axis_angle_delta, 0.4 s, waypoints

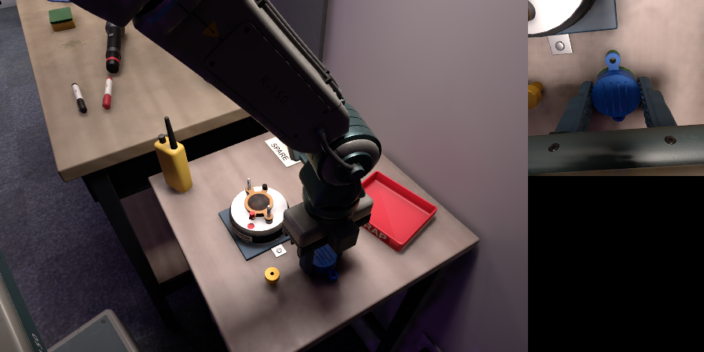R 535 -217 16, 0 0 -100, 98 -21 0, 44. Base. Camera 281 -396 511, 44 53 -73, 75 -66 -2

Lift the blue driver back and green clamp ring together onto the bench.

position: -0.1 0.0 0.0; rotation: 0.83 -0.56 0.00 0.5; gripper: 5.9
base: 0.0 0.0 0.0
